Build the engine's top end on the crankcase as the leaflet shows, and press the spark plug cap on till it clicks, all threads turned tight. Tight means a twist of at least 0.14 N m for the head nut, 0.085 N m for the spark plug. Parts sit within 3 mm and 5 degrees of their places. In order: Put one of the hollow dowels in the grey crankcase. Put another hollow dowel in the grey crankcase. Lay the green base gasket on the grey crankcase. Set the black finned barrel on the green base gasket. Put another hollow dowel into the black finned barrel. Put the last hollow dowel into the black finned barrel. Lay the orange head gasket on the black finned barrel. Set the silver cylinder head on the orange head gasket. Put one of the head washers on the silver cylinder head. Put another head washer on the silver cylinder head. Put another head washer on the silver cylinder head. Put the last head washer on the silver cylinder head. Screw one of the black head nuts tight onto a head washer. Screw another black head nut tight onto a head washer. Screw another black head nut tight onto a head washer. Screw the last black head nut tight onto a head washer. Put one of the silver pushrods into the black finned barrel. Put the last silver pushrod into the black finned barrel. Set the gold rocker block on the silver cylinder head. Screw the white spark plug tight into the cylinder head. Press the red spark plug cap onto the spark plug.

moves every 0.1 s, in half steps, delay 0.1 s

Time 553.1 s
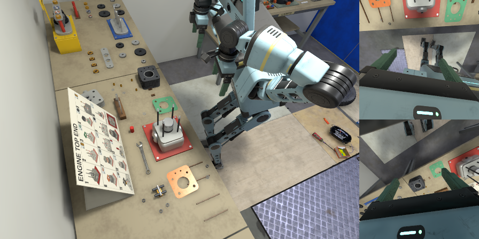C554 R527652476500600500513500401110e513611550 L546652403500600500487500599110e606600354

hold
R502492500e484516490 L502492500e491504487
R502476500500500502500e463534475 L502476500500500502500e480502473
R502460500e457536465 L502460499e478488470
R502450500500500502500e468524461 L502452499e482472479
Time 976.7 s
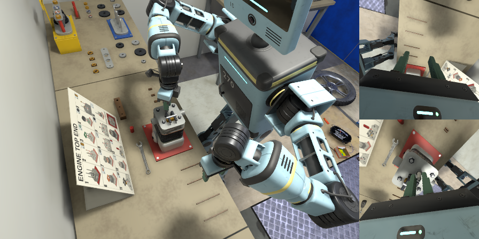C554 R496680393500600500508500600016e484614468 L537668314500600500409500460050e603638285

R500500498500380500500
R500502500500380498500
R498502500499380498500
R498500500498380500500e494520501
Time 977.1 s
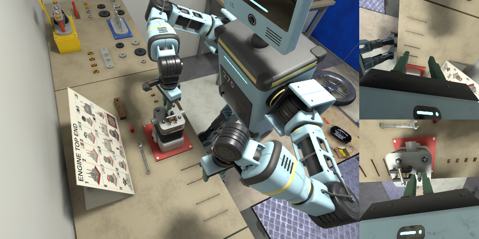C554 R496680393500600501427500569016e482620468 L537668314500600500409500460050e603638285

R500500500498380500500
R502500500500380500500
R500502500500380500500e496516499
R498500500500382500500
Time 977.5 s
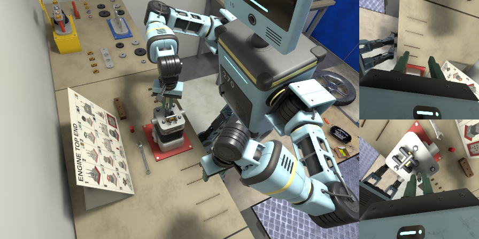C554 R496680393500600501401500487016e481624468 L537668314500600500409500460050e603637285

R500500500498380500500
R500502500500380498500
R500500500500380500500e496514499
R500500500500380500500
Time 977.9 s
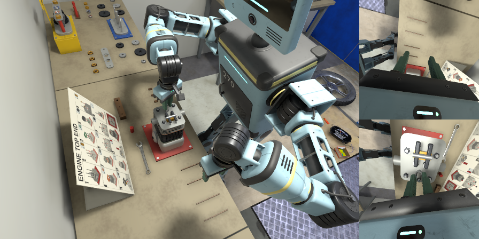C554 R496680392500600501448501415016e480628467 L537668315500600500409500460050e603638285

R500498500498380500500
R500498500499380498500e498512500
R500502502500380498500
R500500500500382500500
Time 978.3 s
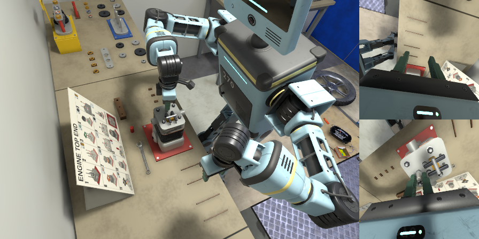C554 R496680393500600500523500403016e480630467 L537668315500600500409500460050e603638285

R500500500500382500500e499512498
R500500500500384500484
R498500500500422500500
R500502500500468500500
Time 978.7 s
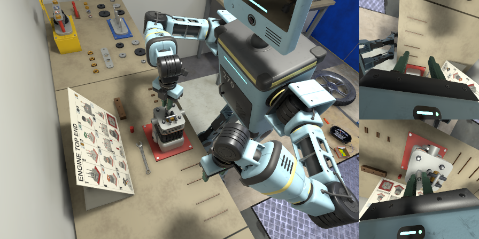C554 R496680393500600501592500462009e479633467 L537668314500600500409500460050e603638285

hold
R500502500500502500500
R500502500500532500500
R500502500500572500500e501488502
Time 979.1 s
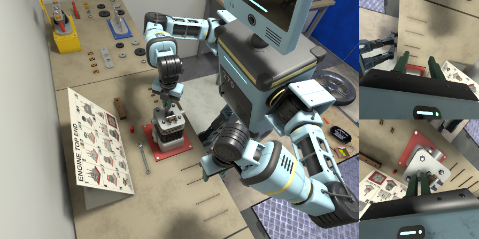C554 R496680393500600501594500465009e480633467 L537668314500600500409500460050e603638285

R500502500500600500500
R500502500500612500500
R500502500500618500500
R500502500502620500500
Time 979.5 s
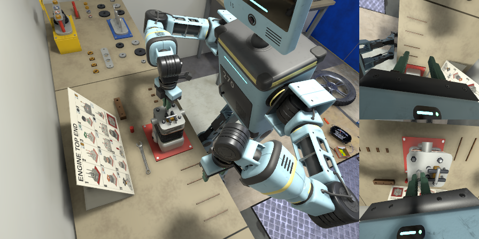C554 R496680393500600500546500411009e480631467 L537668314500600500409500460050e603638285

R500502500502620500500
R500502500502620500500e504480501
R500502500502620500500
R500502500501620502500
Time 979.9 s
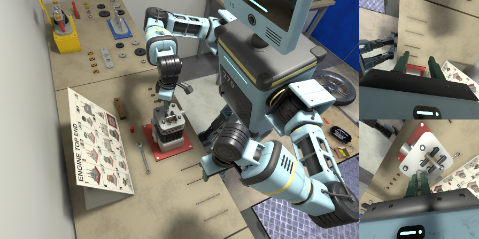C554 R496680393501600500459500409009e480627468 L537668315500600500409500460050e603637285

R500502500501620502500
R500502500502620500500
R500502500500620500500e504482499
R500502500502618500500
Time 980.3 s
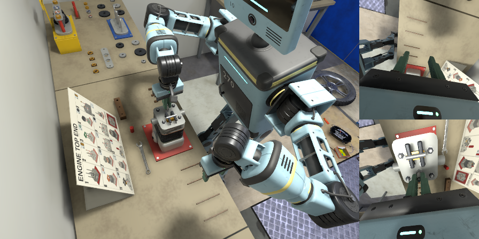C554 R496680393500600500407500464009e481625468 L537668315500600500409500460050e603638285

R500502500502620500500
R500502500502620500500
R500502500502620500500e509474498
R500502500502620500500
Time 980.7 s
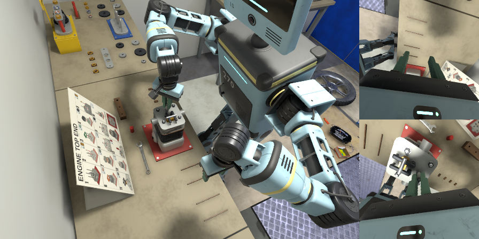C554 R496680393501600500419500559009e482619468 L537668315500600500409500460050e603638285

R500502500502620500500
R500502500502620500500
R500502500502618500500
R500502498502618500500
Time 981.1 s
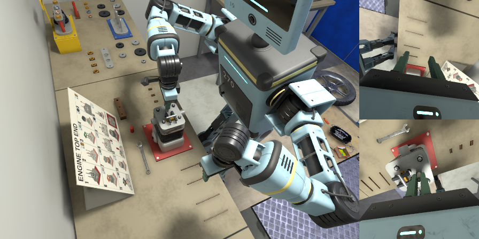C554 R496680393501600500494500600009e484615468 L537668315500600500409500460050e603638285

R500502498502618500500
R500502500502616500500e515466496
R500502500502578500500
R500502500502532500500
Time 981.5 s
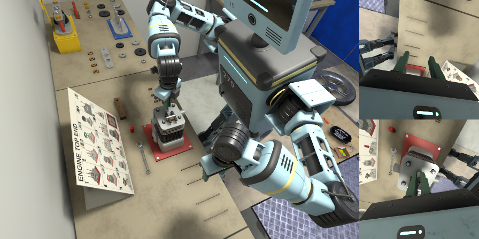C554 R496680393501600500571500571009e487609467 L537668315500600500409500460050e603637285

hold
R500502500500500500500
R500500500500500500500
hold
hold
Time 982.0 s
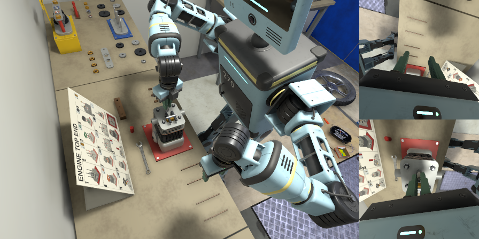C554 R496680393500600500576499565009e487609467 L537668314500600500409500460050e603637285

hold
R500500500500500500510
R500500500500500500507
hold
hold
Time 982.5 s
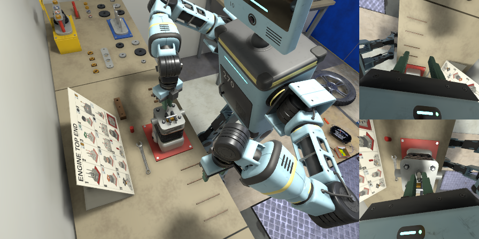C554 R496680393500600500576500565016e487609467 L537668314500600500409500460050e603637285

hold
R500500500500474500500
R500502500500436500500
R500502500500406500500
R500502500500388500500
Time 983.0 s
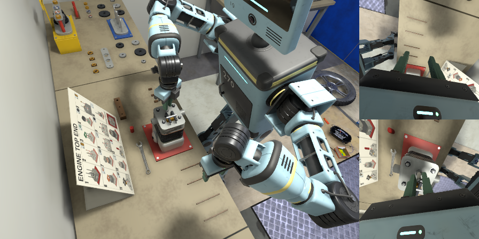C554 R496680393500600501552499585016e486610467 L537668314500600500409500460050e603637285

R500500500500382500500
R500500500498380500500e491522504
R500500500498380500500
R500500500500380500500
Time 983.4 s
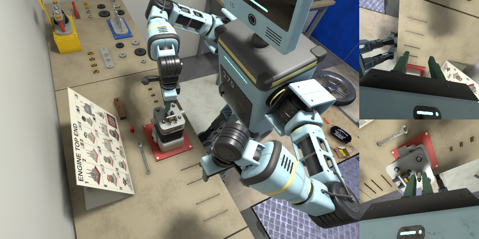C554 R496680393500600500457500590016e483617468 L537668314500600500409500460050e603638285

R500500500500380500500
R500502500500380500500e494520499
R500502500500380500500
R500500500500380498500
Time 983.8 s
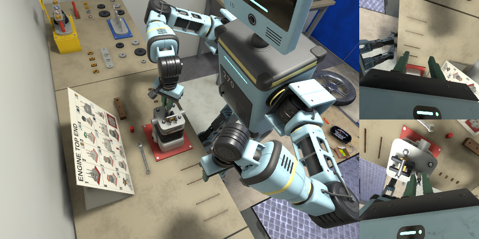C554 R496680393500600500406500535016e482621468 L537668314500600500409500460050e603637285

R500500500500382498500e496516501
R498500500498382500500
R500500500498380500500
R500502500500380500500
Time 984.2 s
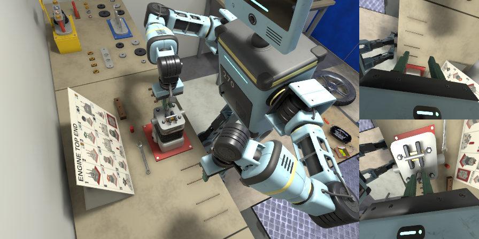C554 R496680393500600500420500440016e481626468 L537668314500600500409500460050e603637285

R500500500500380500500e498510500
R500500500500380498500
R500500500500382498500
R500500500498380500500
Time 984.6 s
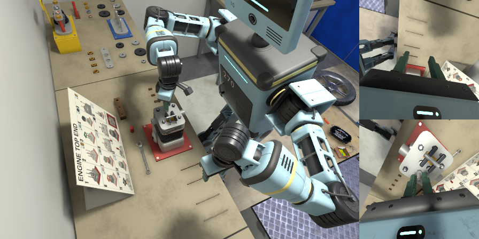C554 R496680393500600501496501400016e480629467 L537668314500600500409500460050e603637285

R500500500498380500500
R500500500500380500500e499508498
R500502500500382500500
R500500500500382500484
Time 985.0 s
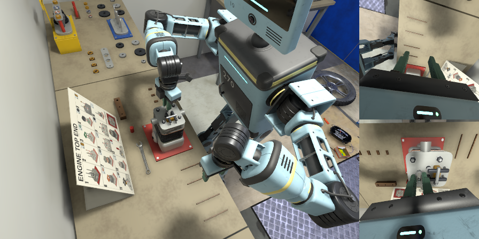C554 R496680393500600500575500434016e480632467 L537668314500600500409500460050e603638285

R500500500500412500500
R500500500500460500500
hold
hold
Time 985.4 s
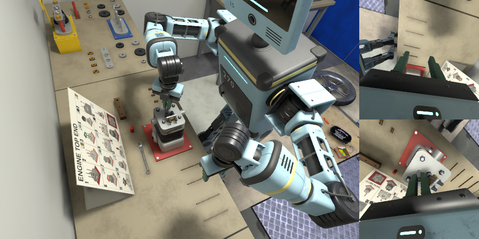C554 R496680393500600500595500468009e480634467 L537668314500600500409500460050e603637285

R500500500500524500500
R500500500500564500500e501488502
R500500500500594500500
R500500500500610500500
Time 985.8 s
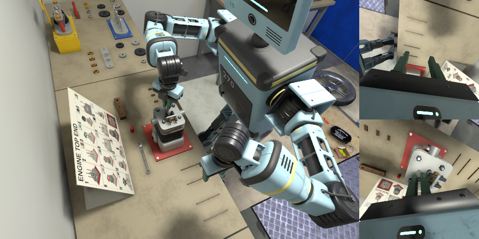C554 R496680393500600500574500433009e480632467 L537668315500600500409500460050e603637285

R500500500500618500500
R500500500502620500500
R500500500502620500500e504480501
R500500500500620500500
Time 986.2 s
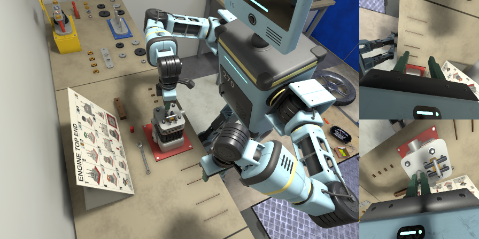C554 R496680393500600500496500400009e480629467 L537668315500600500409500460050e603637285

R500500500500618500500
R500500500502620500500
R500500500502620500500
R500500500502620500500
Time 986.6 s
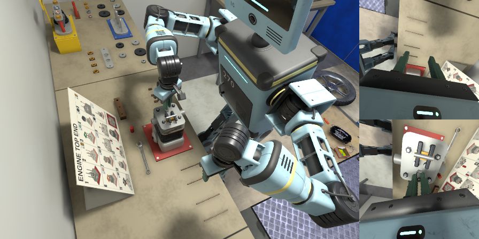C554 R496680393500600500420500440009e481626468 L537668314500600500409500460050e603637285

R500500500502620500500e504480499
R500500500502620500500
R500500500502620500500
R500500500502618500500
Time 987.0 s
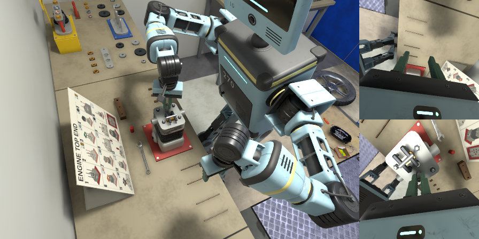C554 R496680393500600500403500525009e482622468 L537668315500600500409500460050e603638285

R500500500502618500500e509472498
R500500500502620500500
R500500500502620500500
R502500500502620500500
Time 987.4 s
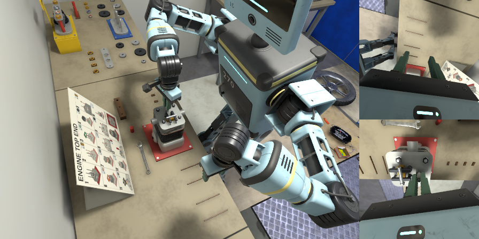C554 R496680393500600500458500591009e483617468 L537668314500600500409500460050e603638285

R502500500502620500500
R502502500502620500500
R502502500502620500500
R502502500502616500500
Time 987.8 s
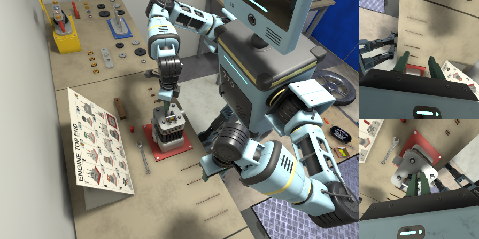C554 R496680393500600500544500590009e485613468 L537668315500600500409500460050e603638285

R502502500500586500500
R502500500500540500500
hold
hold
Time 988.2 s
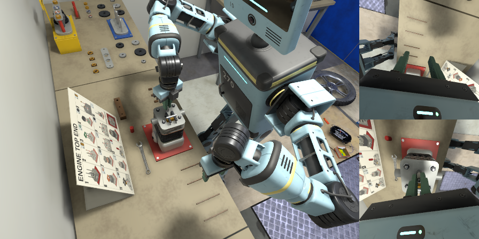C554 R496680393500600500575500566009e486610468 L537668314500600500409500460050e603638285

R502500500500500500510
R502500500500500500507
hold
R498500500
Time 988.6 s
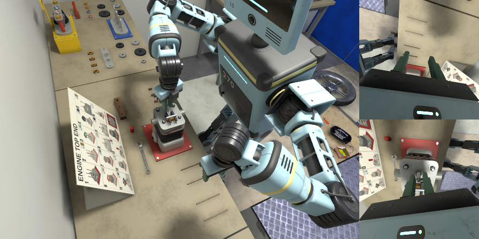C554 R497680393500600500575500566016e486610468 L537668314500600500409500460050e603638285

R498500500500490498500e503494497
R498500500500456498500
R498500500500420500500
R500500500500394500500
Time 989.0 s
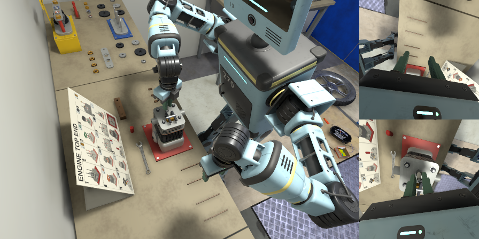C554 R496680393501600501551499586016e486611467 L537668314500600500409500460050e603638285

R500500500500384500500
R498500500498382500500
R500502500498380500500
R500500500500380500500e494518501
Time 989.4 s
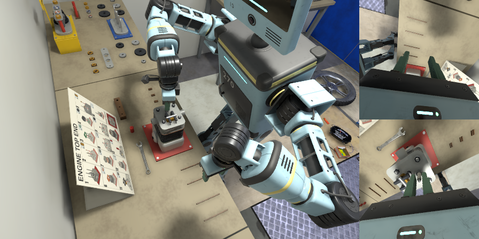C554 R496680393501600500478500598016e484616468 L537668314500600500409500460050e603638285

R500500500500380500500
R500500498500382500500
R500502500498382500500
R500500500498380500500e496516501
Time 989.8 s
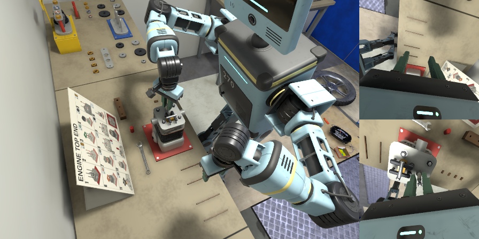C554 R496680392500600500406500535016e482622468 L537668314500600500409500460050e603638285

R500500500500380500500
R500500500500380500500
R500502500500380498500
R498500500500380498500e496514499
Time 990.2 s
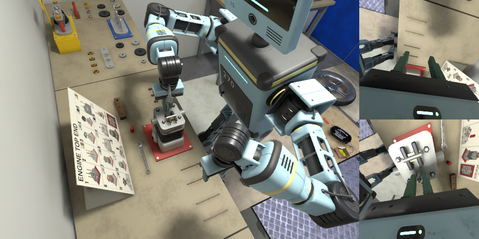C554 R496680392500600500414500449016e481626468 L537668314500600500409500460050e603637285

R498500500500380500500
R500500500498380500500
R500500500498380500500
R500500500500380500500e499510498
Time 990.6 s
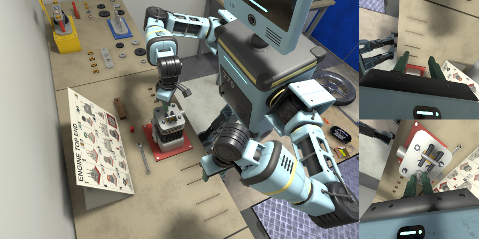C554 R496680392500600500486500401016e480630467 L537668314500600500409500460050e603638285

R500500500500380500500
R500500500500380500500
R500500500500380498500
R500500500500382498500e500508498
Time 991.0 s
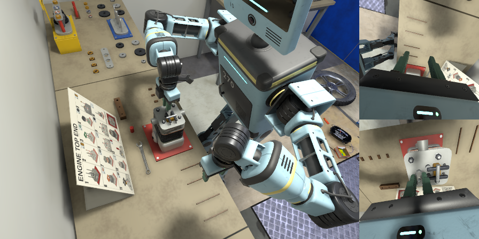C554 R496680392500600500568500427016e480633467 L537668314500600500409500460050e603638285

R500500500500394500484
R500500500500436500500
R500504500500478500500
hold
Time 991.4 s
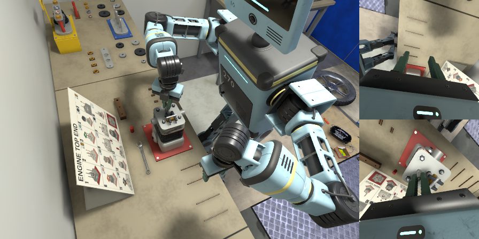C554 R496680392500600500595500469009e480633467 L537668314500600500409500460050e603637285

R500502500500510500500
R500504500500544500500
R500504500500580500500
R500504500500606500500
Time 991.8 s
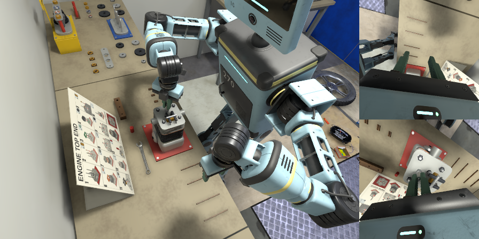C554 R496680392500600500582500443009e480633467 L537668315500600500409500460050e603637285

R500504500502618500500e501484502
R500504500502620500500
R500504500500622500500
R500504500500624500500
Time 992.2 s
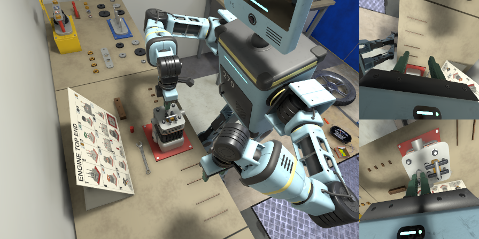C554 R496680393500600500509500400009e480630467 L537668315500600500409500460050e603637285

R502504499502622500500
R502504499502622500500
R500504498500622500500e504480501
R500504498500622502500
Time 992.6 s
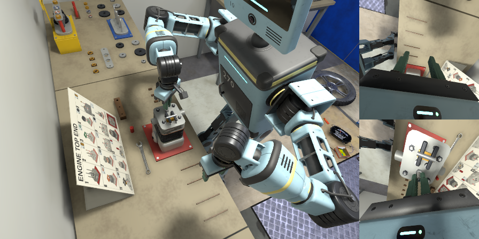C554 R496680393500600501437501423009e480628467 L537668315500600500409500460050e603637285

R500504498501622502500
R501504496502622500500
R501504496500624500500
R501504496500624500500
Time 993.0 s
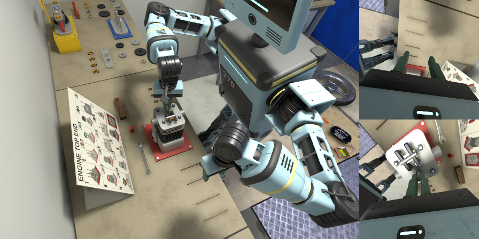C554 R496680393500600501401500512009e481623468 L537668315500600500409500460050e603637285

R499504498500622500500e506478499
R499504498500622502500
R499504498501622502500
R499504498502622500500
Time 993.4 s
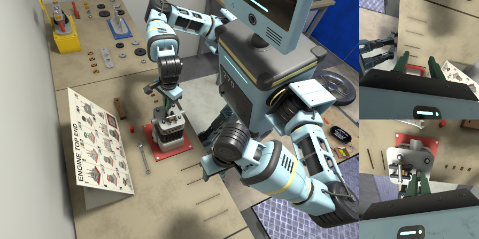C554 R497680393500600501446500584009e483619468 L537668315500600500409500460050e603638285

R499504498500624500500
R498504500500622502500e511472498
R498504500502622500500
R498504500502622500500
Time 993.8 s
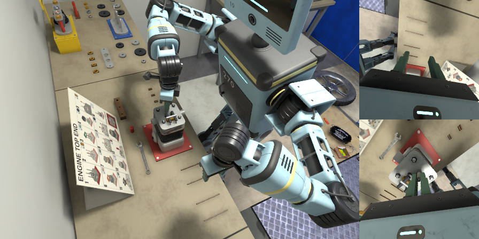C554 R496680393500600500532500595009e485614468 L537668314500600500409500460050e603637285

R500504500502610500500
R500502500500566500500
R500502500500524500500
hold
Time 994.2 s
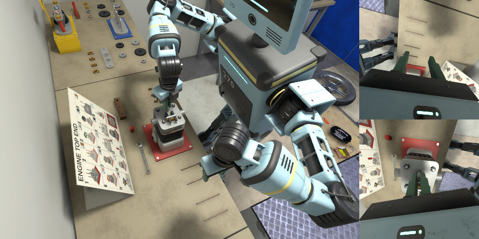C554 R496680393500600500574500567009e486611468 L537668314500600500409500460050e603638285

hold
R500502500500502500510
R500502500500502500507
hold
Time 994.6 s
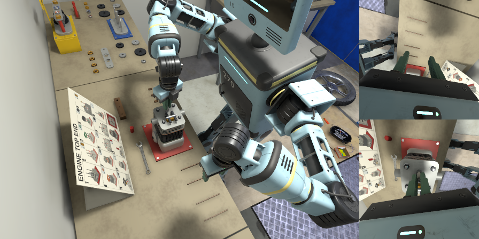C554 R496681393500600500575500567016e486611467 L537668314500600500409500460050e603638285

hold
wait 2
R500482500
R500464500500498500500
R500448500500492500500
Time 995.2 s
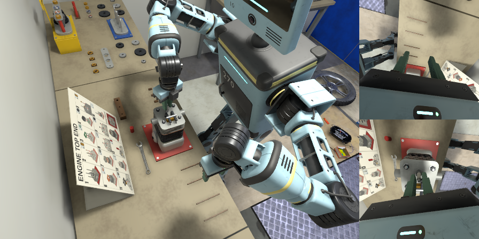C554 R496678393500600500575500566016e487609468 L537668314500600500409500460050e603637285

R498446500500484500519
R487468501500468500500
R470504503500452500500
R441544504500448500500
